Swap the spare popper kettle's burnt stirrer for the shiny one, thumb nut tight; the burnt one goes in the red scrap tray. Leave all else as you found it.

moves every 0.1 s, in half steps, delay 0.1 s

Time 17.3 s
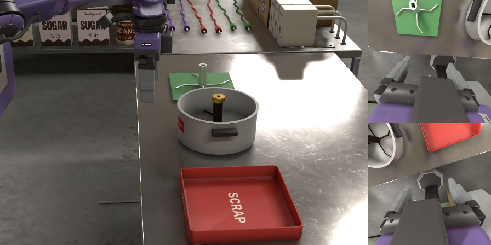C528 R486623521500600500499500400094e430562459 L483629625500600500500500400094e407579659

hold
B504500506
B514500521
L502500502 B527501540
R508504506 L506504506 B536502554
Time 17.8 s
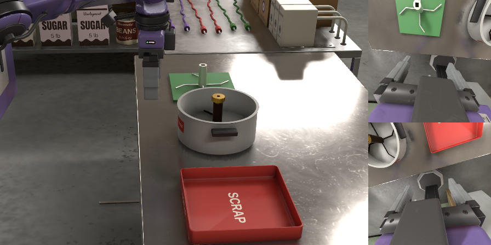C528 R489622525500600500503500400094e434562460 L483629628501600500503500400094e407579660

B538502556
B533501548
B523501533
B510500516
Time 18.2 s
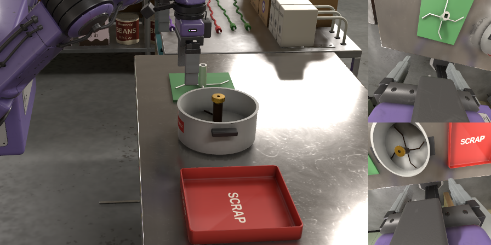C528 R506624547499600500518500402094e460562473 L485630648500600500518500402094e402579667

R490494490 L492494490
L496496492
hold
hold
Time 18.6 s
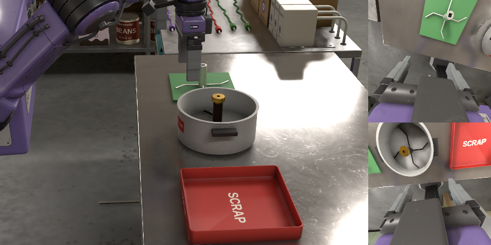C528 R505623547500600500519500402094e464562475 L483629648500600500520500402094e401579667

hold
hold
hold
hold
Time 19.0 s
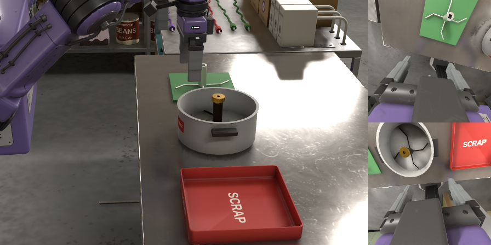C528 R506623548500600500519500402094e464562475 L483630649500600500520500402094e402579667

hold
hold
R504502504500524500460 L522506498500500500460
R504502506500552500500 L546510493
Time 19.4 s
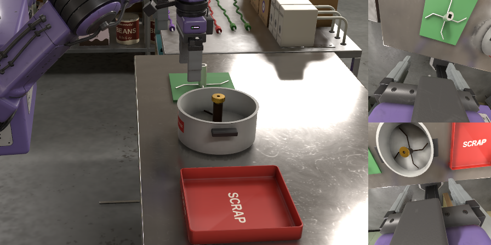C528 R506623548500600500519500402094e464562475 L483630649500600500520500402094e402579667

R508504510500586500500 L580518485
R514506512500610500500 L602526482
R516508516500624500500e496494528 L614532482e607500452
R516508516500628500500e494492530 L614536482e605514452
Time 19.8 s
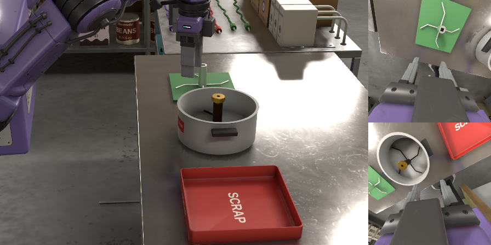C528 R507624549500600500466500406054e464562478 L497633646499600500520500402054e413576662

R514506518500628500500e494492530 L594546485
R512506516500630500500e496494530 L572556487
R512506516500630500500e496496530 L546566491
R514506516500630498500e494496530 L526568494
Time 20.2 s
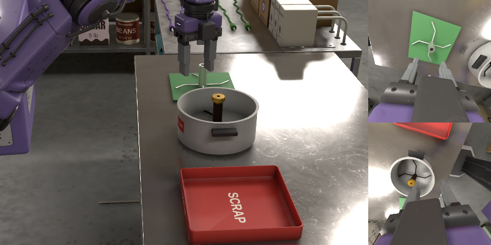C528 R510625552499600500409499458054e463561483 L513641644499600500520500402054e429579654

R514506518500628498500e493496532 L512562498
R514506518500628498500e493496532 L504548500
R512506518500630500500e491496534 L500528502
R512506516500630500500e491496534
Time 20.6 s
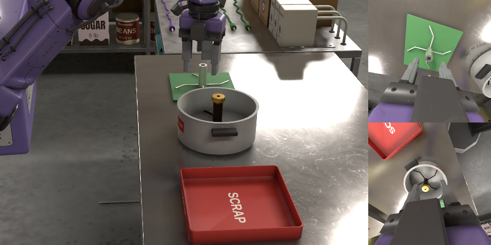C528 R513626556500600500406500535054e462560489 L516651643500600500520500402054e433584654

R514506516500630500500e491498536
R514506516500628498500e491500536 L500500498
R514506516500628498500e489500536
R514506516500628500500e489502538
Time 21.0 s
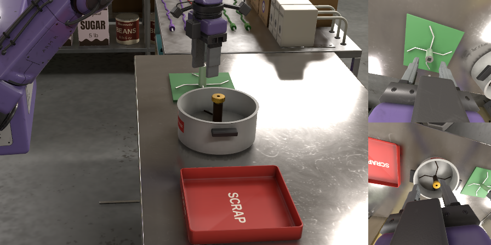C528 R515627559500600500459500591054e461560495 L515652643500600500520500402054e433584654

R514506516500630500500e489502540
R514506516500630500500e489504540
R514508516500630500500e491506536
R514508516500630500500e500512526
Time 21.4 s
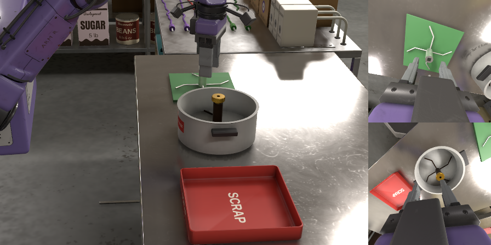C528 R518628561500600500537500593054e459560502 L516652643500600500520500402054e433584654

R514508516500630500500e508516518
R512506514500628500500e512516512
R510506512500628500500e512514508
R508506510500628500500e512514506
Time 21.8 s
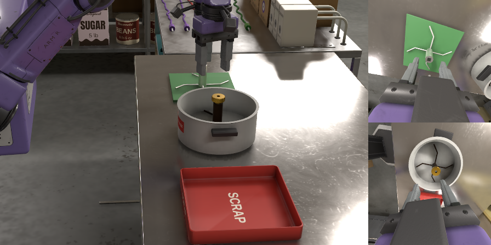C528 R520630564499600500592500539054e460562506 L516652643500600500520500402054e433584654

R508508510500630500500e508512508
R508508510498628500500e508514510
R510512510498618500500e510514512
R510518512500598500500e508516514
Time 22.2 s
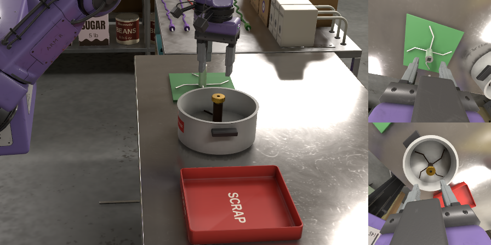C528 R521631566500600500593500462054e461565508 L516652643500600500520500402054e433584654

R512534514500564500500
R510550514
R508550510
R504544504
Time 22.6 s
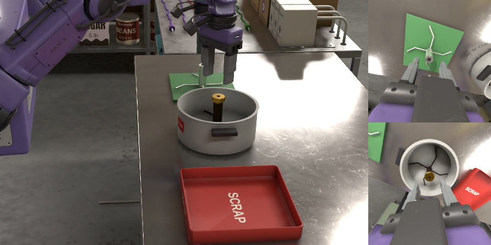C528 R523639569499600500573500431054e464570512 L516652643500600500520500402054e433584654

R500526500
hold
hold
hold
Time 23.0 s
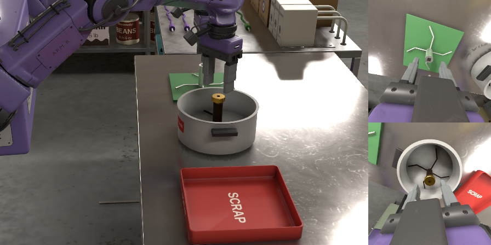C528 R523642569500600500573500431054e465570511 L516652643500600500520500402054e433584654

hold
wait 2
R502518500
R502536502
R502548502
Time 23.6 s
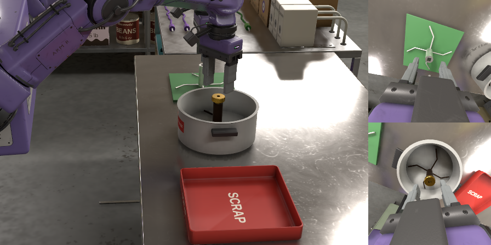C528 R524644569500600500573500432054e465571512 L515652643500600500520500402054e433584654

R502544502
R502534500500502498500
R500524500
hold
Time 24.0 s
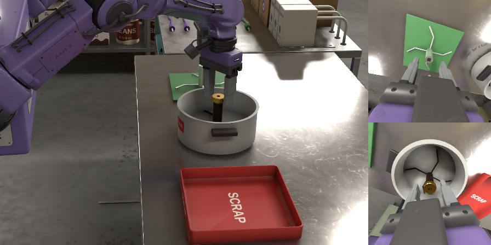C528 R524651569500600500573500431054e467573512 L516652643500600500520500402054e433584654

hold
hold
R500500500500500500460
R500500500500500500460
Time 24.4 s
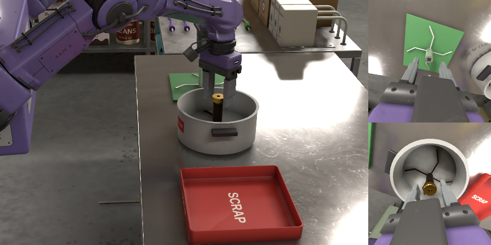C528 R524652569500600500572500431054e467574512 L516652643500600500520500402054e433584654

R500500500500500500460
R500500500502500500469
hold
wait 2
R500500500500462500500
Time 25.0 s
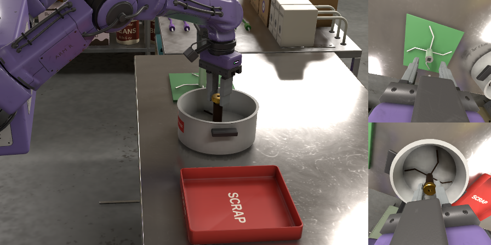C528 R524652569501600500572500431030e467574512 L516652643500600500520500402054e433584654

R500500500500424500500
R500500500500388500500
R500500500500374500500
R500500500500368500500e512508488
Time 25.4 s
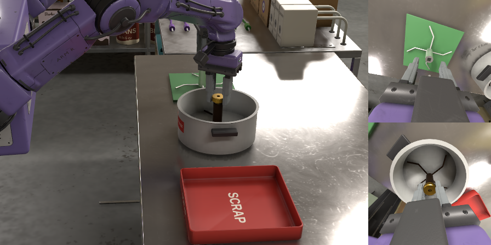C528 R524652569500600500596500471030e468574510 L516652643500600500520500402054e433584654

R500500500500366500500
R500500500500364500500
R500500500500364500500
R502500500500364500500
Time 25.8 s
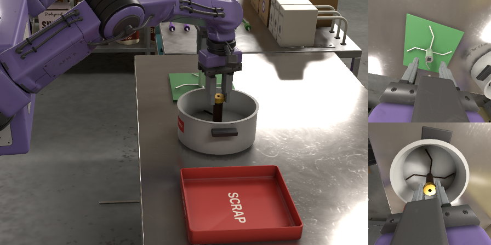C528 R524652569500600500586500551030e471576508 L515652643500600500520500402054e433584654

R502500500500364500500
R502500500500364500500
R502500500500364500500e506508492
R502498500500364500500
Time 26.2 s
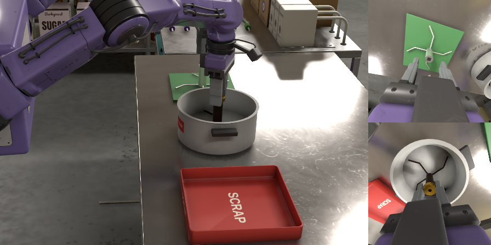C528 R524652569500600500521500598030e473578505 L515652643500600500520500402054e433584654

R502498502500364500500
R502498502500364500500
R502498502500364500500
R502498502500364498500
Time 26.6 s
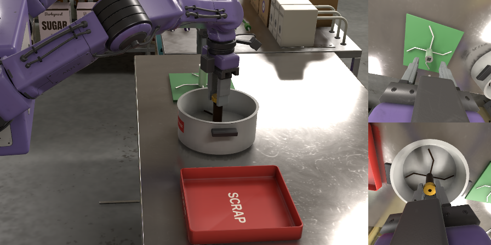C528 R524652569500600500442500581030e474580503 L516652643500600500520500402054e433584654

R502498502500364500500e504504496
R502498502500364500500
R502498504500364500500
R502498504502364500500
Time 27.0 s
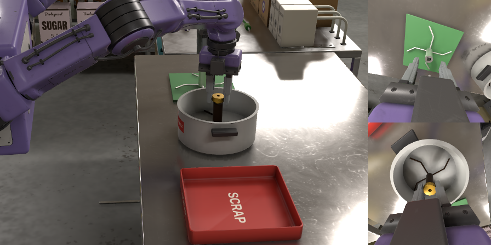C528 R524652569500600500401500511030e475581502 L516652643500600500520500402054e433584654

R500498504502364500500
R500498504502364500500
R500498504500364500500
R500498504500372500500e500504498
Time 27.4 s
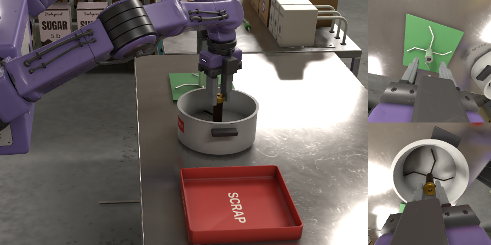C528 R524652569500600500425500434030e477583501 L516652643500600500520500402054e433584654

R500498502500388500500
R500498502500426500500
R500498502500462500500
hold
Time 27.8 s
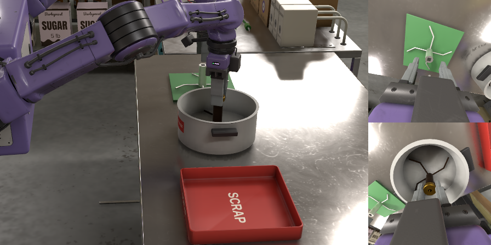C528 R524652569500600500476500403030e477583501 L516652643500600500520500402054e433584654

hold
hold
R498498502500538500511
R498498502500576500500
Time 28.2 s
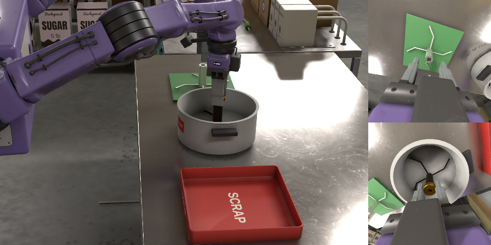C528 R524652569500600500478500402031e477584501 L516652643500600500520500402054e433584654

R498500502500612500500
R500500500502626500500e496492504
R500500500502634500500
R500500498500636500500
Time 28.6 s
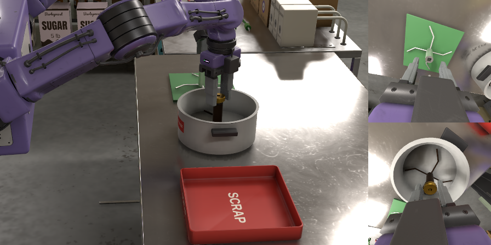C528 R524652569500600500423500436041e477583501 L516652643500600500520500402054e433584654

R500500500500636500500
R500500500500636500500
R500500500500636500500e492488508
R500500500500636500500
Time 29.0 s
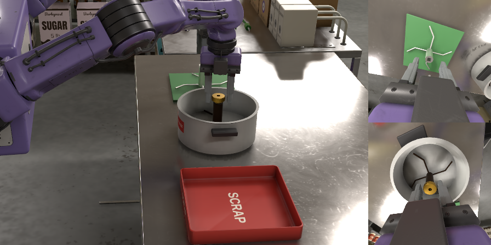C528 R524652569500600500401500515041e476582502 L516652643500600500520500402054e433584654

R500498500500636500500
R498498500500636500500
R500500498500636500500
R500500500500636500500e490490508
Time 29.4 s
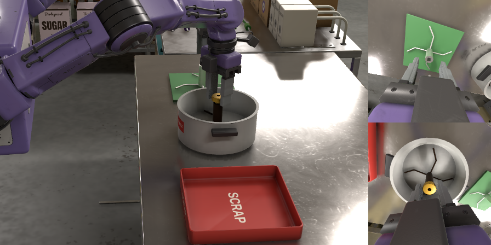C528 R524651569500600500444500583041e475580503 L516652643500600500520500402054e433584654

R500500500500636500500
R500498500500636500500
R498500500500636500500
R500500498500636500500e488488512
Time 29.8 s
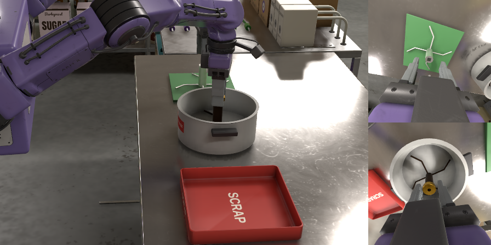C528 R524652569500600500524500597041e473578505 L516652643500600500520500402054e433584654

R500500500500636500500
R500500500500636500500
R500500500500636500500
R500500500500636500500
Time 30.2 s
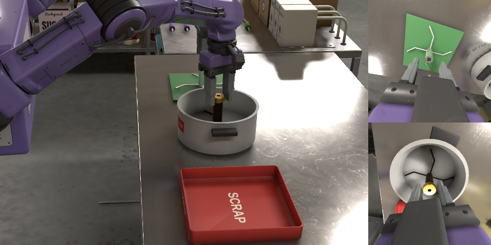C528 R524652569500600500588500547041e471577507 L516652643500600500520500402054e433584654

R500500500500636500500e484488518
R498500500500634500500
R498498500500626500500
R500498500500612500500
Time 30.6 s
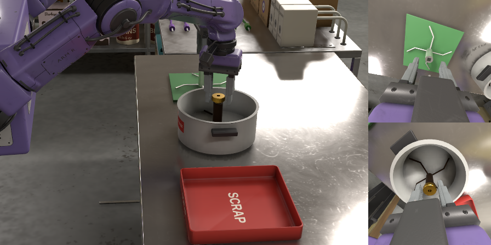C528 R524652569500600500594500467041e469575510 L516652643500600500520500402054e433584654

R500500498500574500500
R500500498500530500460
R500500500500474500500
R498500500500428500500
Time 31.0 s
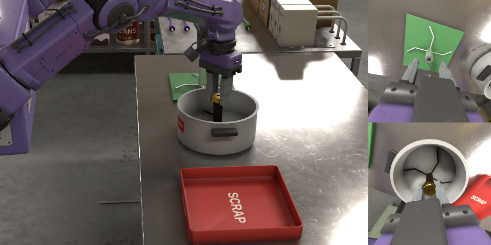C528 R524652569500600500574500433030e467574511 L516652643500600500520500402054e433584654

R500500500500392500500
R500500500500374500500e512508486
R500500500500366500500
R500498500500364500500
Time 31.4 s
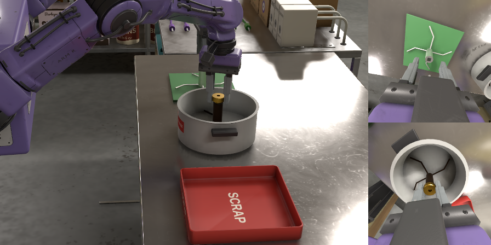C528 R524652569500600500600500491030e469575509 L516652643500600500520500402054e433584654

R500498500500364500500
R500498500500364500500
R502498500500364500500
R502498500500364500500e508508492
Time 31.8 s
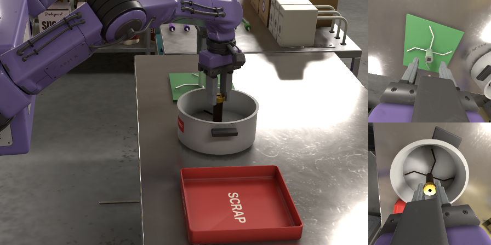C528 R524652569500600500574500567030e472577506 L516652643500600500520500402054e433584654

R502498500500364500500
R502498500500364500500
R502498500500364500500
R502498502500364500500
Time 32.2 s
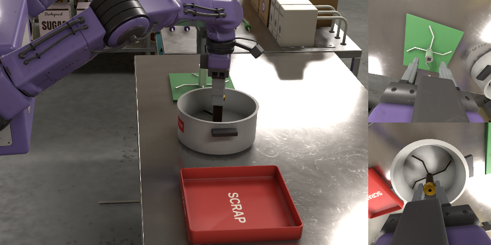C528 R524652569500600500500500600030e473578504 L515652643500600500520500402054e433584654

R502498502500364500500
R502498502500364500500
R502498502500364500500e504506496
R502498502500364500500
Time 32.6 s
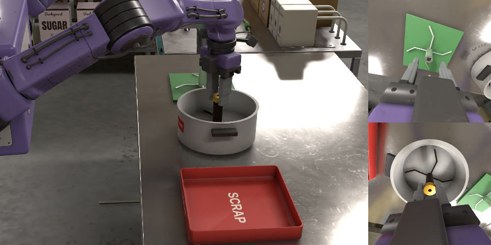C528 R524652569500600500426500567030e475580503 L516652643500600500520500402054e433584654

R502498502500364498500
R502498504500364498500
R502498504500364500500
R500498504500364500500
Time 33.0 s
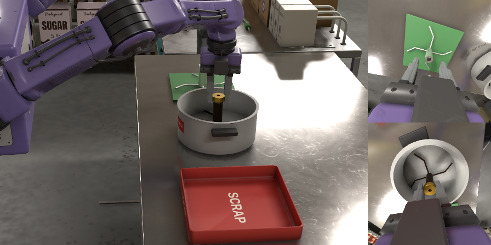C528 R524651569500600500400500490030e476582502 L516652643500600500520500402054e433584654

R500498504502364500500e502504498
R500498504502364500500
R500498504500372500500
R500498502500388500500
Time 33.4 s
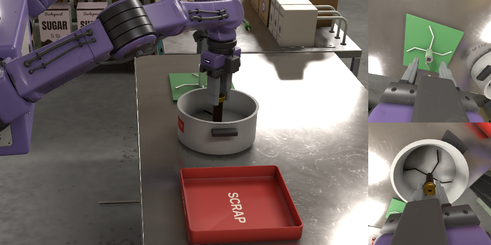C528 R524651569500600500440500420030e477583501 L516652643500600500520500402054e433584654

R500498502500426500500
R500498502500464500500
hold
hold
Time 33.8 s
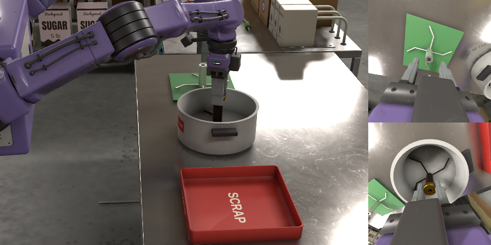C528 R524651569500600500478500402030e477584501 L516652643500600500520500402054e433584654

hold
R498498502500536500511
R498498502500576500500
R498500502500612500500
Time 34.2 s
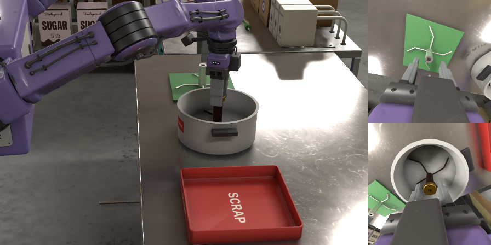C528 R524651569500600500468500405041e477584501 L516652643500600500520500402054e433584654

R500500500500626500500e494490504
R500500500502634500500
R500498500502636500500
R500500500500636500500
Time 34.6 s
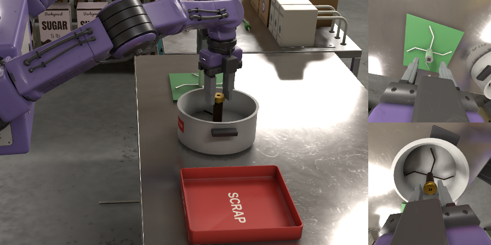C528 R524651569500600500407500464041e476582501 L516652643500600500520500402054e433584654

R500500500500636500500
R500500500500636500500e492490508
R500500500500636500500
R500500498500636500500
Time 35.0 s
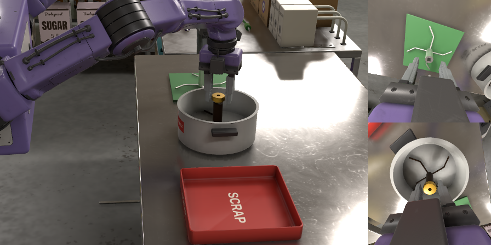C528 R524651569500600500406500535041e476581502 L516652643500600500520500402054e433584654

R500500498500636500500
R500500498500636500500
R500500500500636500500
R500500500500636500500e490488512
